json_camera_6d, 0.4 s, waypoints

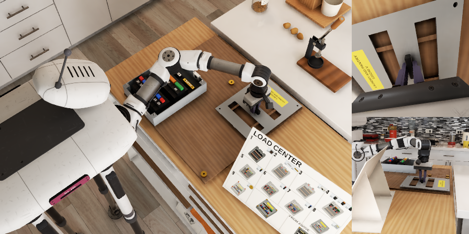R 334 -36 1708, 6 53 84, -79 54 -29, 14. Base. Camera 1476, -6 -54 -84
{"arm": {"position": [0.334, -0.036, 1.708], "rotation": [0.615, 0.646, -0.452, -0.786, 0.544, -0.292], "gripper": 0.014}, "base": [0.000, 0.000, 0.000]}

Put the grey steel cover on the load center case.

{"arm": {"position": [0.313, -0.071, 1.662], "rotation": [0.611, 0.643, -0.461, -0.789, 0.545, -0.285], "gripper": 0.000}, "base": [0.000, 0.000, -0.001]}
